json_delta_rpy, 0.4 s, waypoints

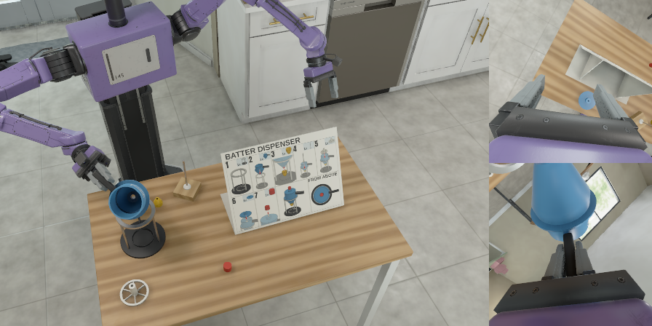R 580 -279 1086, 99 14 -2, -11 85 52, 22. L 597 518 1071, 49 -3 -87, 5 -100 6, 94. Base. Camera 1548 -392 2132, -58 35 -74, 52 85 0

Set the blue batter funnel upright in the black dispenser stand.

{"right": {"position": {"x": -38.4, "y": 12.0, "z": -17.5}, "rotation": {"roll": -14.5, "pitch": -26.9, "yaw": 5.7}, "grip": 0.00}, "left": {"position": {"x": -0.2, "y": 0.1, "z": 0.1}}}
